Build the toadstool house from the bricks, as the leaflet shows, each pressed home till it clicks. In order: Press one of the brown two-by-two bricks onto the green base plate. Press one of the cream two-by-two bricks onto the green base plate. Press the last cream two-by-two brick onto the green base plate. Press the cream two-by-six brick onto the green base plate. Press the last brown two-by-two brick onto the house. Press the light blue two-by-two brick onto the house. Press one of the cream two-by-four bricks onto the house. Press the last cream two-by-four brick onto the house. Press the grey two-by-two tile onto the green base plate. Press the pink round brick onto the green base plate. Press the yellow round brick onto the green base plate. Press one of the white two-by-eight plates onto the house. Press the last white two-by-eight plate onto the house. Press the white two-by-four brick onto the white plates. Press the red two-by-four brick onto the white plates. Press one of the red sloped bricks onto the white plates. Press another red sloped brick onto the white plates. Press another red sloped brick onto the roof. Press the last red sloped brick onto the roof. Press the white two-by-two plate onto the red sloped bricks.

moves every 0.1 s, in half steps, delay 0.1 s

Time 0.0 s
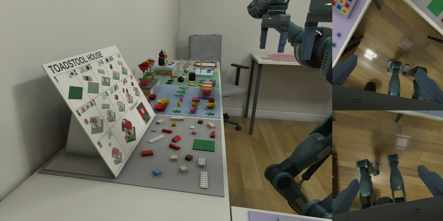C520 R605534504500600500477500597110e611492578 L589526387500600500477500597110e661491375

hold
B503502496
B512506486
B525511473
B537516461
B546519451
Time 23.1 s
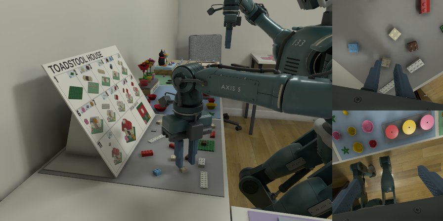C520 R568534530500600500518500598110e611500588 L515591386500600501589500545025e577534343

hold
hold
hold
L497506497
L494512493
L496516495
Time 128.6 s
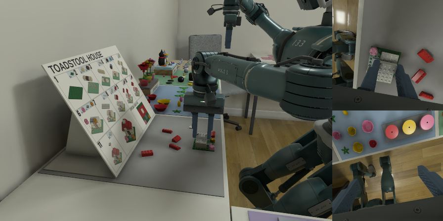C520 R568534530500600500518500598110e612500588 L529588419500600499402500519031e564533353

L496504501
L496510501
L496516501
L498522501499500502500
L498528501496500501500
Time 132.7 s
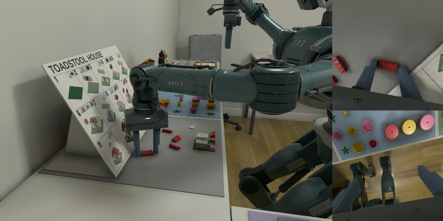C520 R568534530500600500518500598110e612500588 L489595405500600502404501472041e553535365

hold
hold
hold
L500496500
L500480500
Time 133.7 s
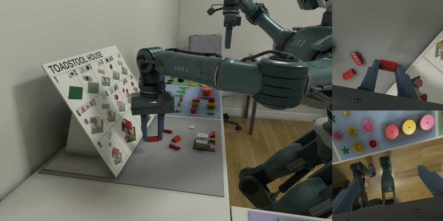C520 R568534530500600500518500598110e612500588 L497583409500600501401500484031e556531361

L590498539502526499500e527494470
L592504541502524499500
L594506540499524498500
L590506539499524498500
L578508534500524500500
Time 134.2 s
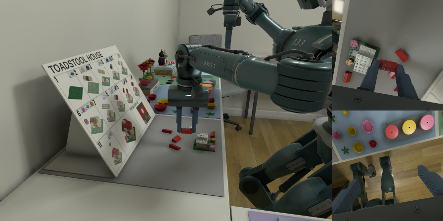C520 R568534530500600500518500598110e612500588 L520583419500600501400500506031e561531356

L559510527500524500500
L533506514501516498500
hold
L500500500500500500500
hold
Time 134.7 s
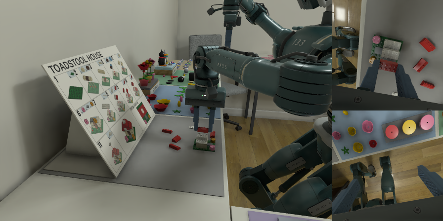C520 R568534530500600500518500598110e612500588 L530584424500600502402500520031e562532354

hold
L498510501498500501500
L498518501496500501500
L498518501
L499510498
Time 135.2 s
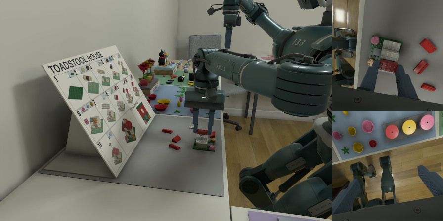C520 R568534530500600500518500598110e612500588 L530587424500600500402500519031e561532355

L499506498
L499504498
L502504499
L506502498
L501502498
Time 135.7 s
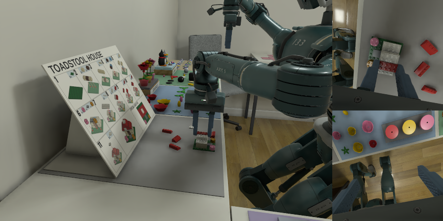C520 R568534530500600500518500598110e612500588 L530588424499600500402499519031e561533355

L494502500
L494508502
L500514500
L501520502498500501500e499500502
L501526502e495502505
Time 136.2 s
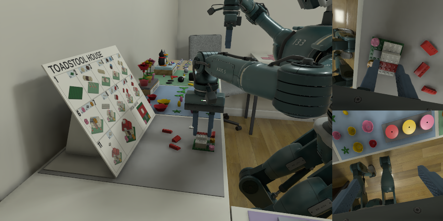C520 R568534530499600500518500598110e612499588 L530588423499600499402499519031e561533355

L500526500503500497500e503506497
L500524500510500497500
hold
L500524500504500499500
hold
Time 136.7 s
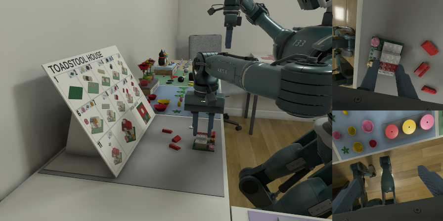C520 R568534530499600500518500598110e612500588 L530589423500600502402499519031e562533354

hold
L500512500
L500504500502500499510
L500500500502500499506
hold
hold
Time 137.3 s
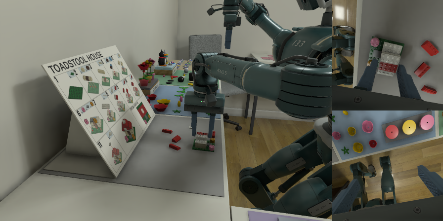C520 R568534530500600500518500598110e612500588 L530589423500600503402500519037e563533354

L501498502
L500488500496500501500
L500478500494502502500
L500482500496502501500
hold
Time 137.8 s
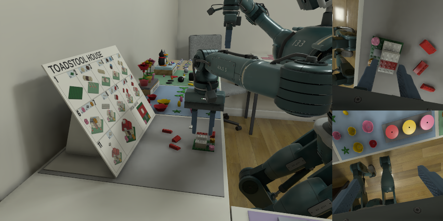C520 R568534530500600500518500598110e612500588 L530585423499600501402499520037e562531355

L500500500
L500500500500500500478
hold
hold
hold
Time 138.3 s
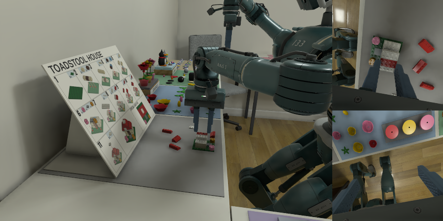C520 R568534530500600500518500598110e612500588 L530585423499600501402499520023e562531355

hold
hold
L500504500
L500512500500498506500
L500520500501498510500
L500522500502500508500
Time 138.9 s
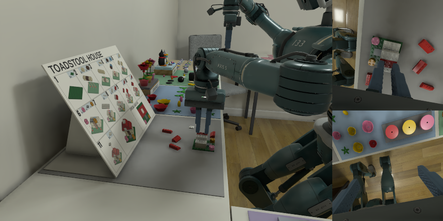C520 R568534530500600500518500598110e612500588 L530586423496600501402496519015e563532354

L500530500502500499500
L500530500498500486500
L500530500496500478500
L501530502498500484500
L502530501
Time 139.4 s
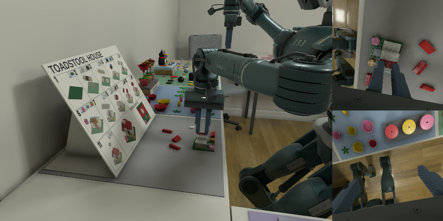C520 R568534530499600500518500598110e612500588 L530586423501600500402501519015e561532355

hold
hold
L502514499500500500500
L502500499502500506500
L500494500
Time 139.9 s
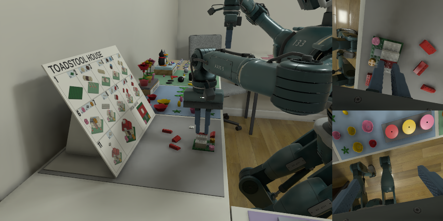C520 R568534530500600500518500598110e612500588 L530586423501600499402501519015e561532355

L500488500502504501526
L497486503502516499500
L492490502500528500500
L488494503500534500500
L485498504500536500500e492494508
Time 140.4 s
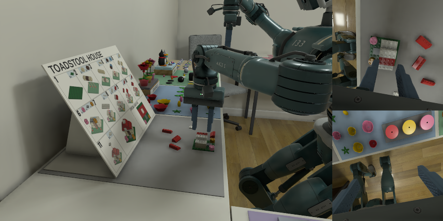C520 R568534530500600500518500598110e612500588 L529584424499600500405499530037e561531355

L485500504500538500500e491494511
L485500504500536500500e492498508
L485502504500536500500e492502508
Re498508501 L485500504500536500500e492498508
L485500504500536500500
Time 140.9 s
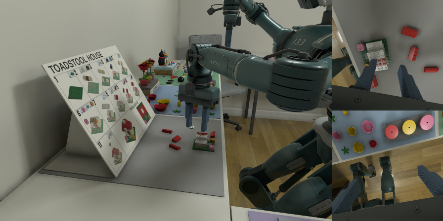C520 R568534530500600500518500598110e612500588 L524583425500600501423499564041e559531358

L485500504498536501500
L483502505500536500500
L483502505500536500500
L485502504500536500500
L485502504500534500500
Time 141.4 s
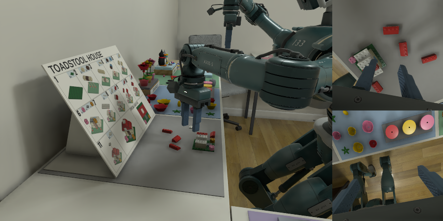C520 R568534530500600500518500598110e612500588 L520584426500600500446500584041e557531360

L485504504500534500500
L485504504500536500500
L485502504500536500500
L485502504500536500500
L485502504500536500500
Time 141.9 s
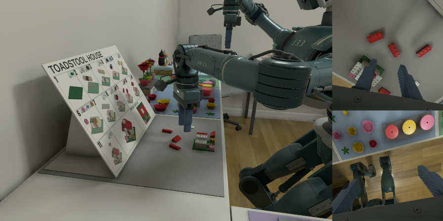C520 R568534530500600500518500598110e612500588 L516584427500600500480500598041e554532363

L485504504500536500500e493496510
L488508503500536500500e494498508
L492512502500536500500e495504505
L494516502501536502500e499506502
L496518501501534502500e499504502
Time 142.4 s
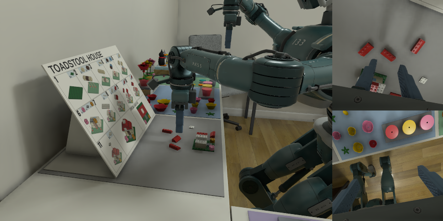C520 R568534530500600500518500598110e612500588 L513586428500600500515500599041e553532364

L498516501500534500500
L498514501500536500500
L500514500500536500500
L500510500500534500500
L500506500500520500500
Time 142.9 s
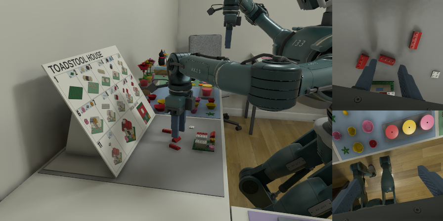C520 R568534530500600500518500598110e612500588 L512590428500600500544500590041e553534365

L500502500500506500500
hold
hold
L497506497
L496512495
L497518497
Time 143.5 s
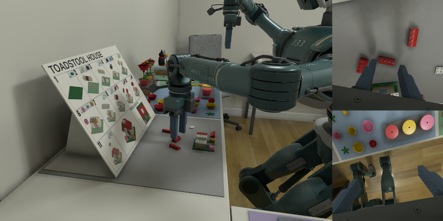C520 R568534530500600500518500598110e612500588 L512592428500600500552500586041e553535364

L499520498
L500514500
hold
hold
L500500500500500500460
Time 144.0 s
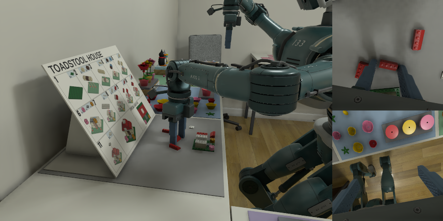C520 R568534530500600500518500598110e612500588 L511595427499600500552500586041e553536365

hold
hold
hold
L500496500
L500480500
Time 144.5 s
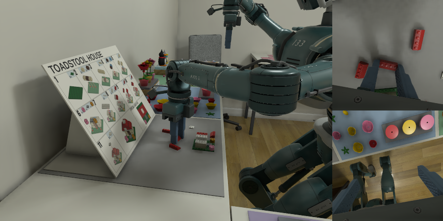C520 R568534530500600500518500598110e612500588 L511595427500600500552500586031e553536365

L500464500500502500500
L500464500498516501500
L499470498498530501500
L501474498500534500500
L505472496500534500500
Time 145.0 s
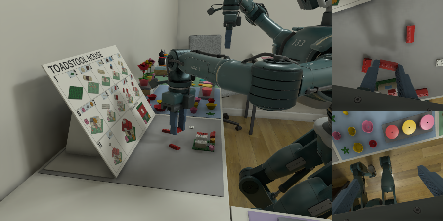C520 R568534530500600500518500598110e612500588 L511587427499600500564501577031e553533364

L510476491500536500500e509484489
L515484487500536500500
L518492483499536498500
L522498481499536498500
L523504479500534500500
